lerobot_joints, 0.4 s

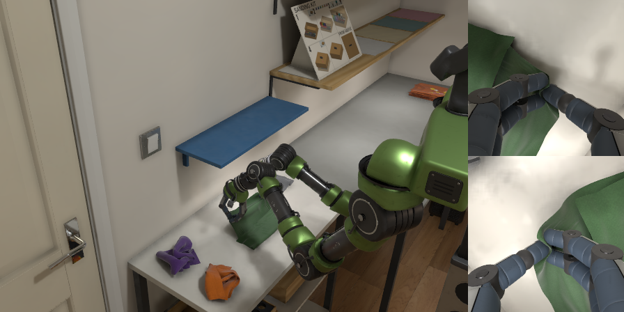R joints -11 24 93 -20 -73 -156, 679 -150 69, 14 -4 -99, -96 25 -14, 0, tips 0 -6 143, 12 6 145, -12 6 145. L joints -23 28 88 -31 -78 -141, 671 48 73, 14 5 -99, 93 34 14, 0, tips 0 6 143, 12 -7 145, -12 -7 145. Torso joints 545. Camera -189 1071 1093, 55 -67 -50, -76 -64 1
{"right_j1.pos": -11.1, "right_j2.pos": 23.8, "right_j3.pos": 93.5, "right_j4.pos": -19.9, "right_j5.pos": -73.0, "right_j6.pos": -156.1, "right_grip.pos": 0, "right_thumb_x.pos": 0.0, "right_thumb_y.pos": -5.7, "right_thumb_z.pos": 142.5, "right_index_x.pos": 11.5, "right_index_y.pos": 6.1, "right_index_z.pos": 145.1, "right_middle_x.pos": -11.5, "right_middle_y.pos": 6.1, "right_middle_z.pos": 144.8, "left_j1.pos": -22.8, "left_j2.pos": 27.6, "left_j3.pos": 87.8, "left_j4.pos": -31.2, "left_j5.pos": -77.6, "left_j6.pos": -141.2, "left_grip.pos": 0, "left_thumb_x.pos": 0.0, "left_thumb_y.pos": 5.7, "left_thumb_z.pos": 142.8, "left_index_x.pos": 11.5, "left_index_y.pos": -6.7, "left_index_z.pos": 144.9, "left_middle_x.pos": -11.5, "left_middle_y.pos": -7.0, "left_middle_z.pos": 144.9, "t1.pos": 544.9}

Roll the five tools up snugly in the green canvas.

{"right_j1.pos": -11.2, "right_j2.pos": 22.1, "right_j3.pos": 102.3, "right_j4.pos": -17.6, "right_j5.pos": -83.0, "right_j6.pos": -159.1, "right_grip.pos": 0, "right_thumb_x.pos": 0.0, "right_thumb_y.pos": -1.0, "right_thumb_z.pos": 140.6, "right_index_x.pos": 11.5, "right_index_y.pos": 2.7, "right_index_z.pos": 143.5, "right_middle_x.pos": -11.5, "right_middle_y.pos": 1.6, "right_middle_z.pos": 142.8, "left_j1.pos": -23.7, "left_j2.pos": 25.8, "left_j3.pos": 97.2, "left_j4.pos": -29.1, "left_j5.pos": -87.4, "left_j6.pos": -144.7, "left_grip.pos": 0, "left_thumb_x.pos": 0.0, "left_thumb_y.pos": 0.8, "left_thumb_z.pos": 140.7, "left_index_x.pos": 11.5, "left_index_y.pos": -3.5, "left_index_z.pos": 143.4, "left_middle_x.pos": -11.5, "left_middle_y.pos": -2.0, "left_middle_z.pos": 142.9, "t1.pos": 544.9}
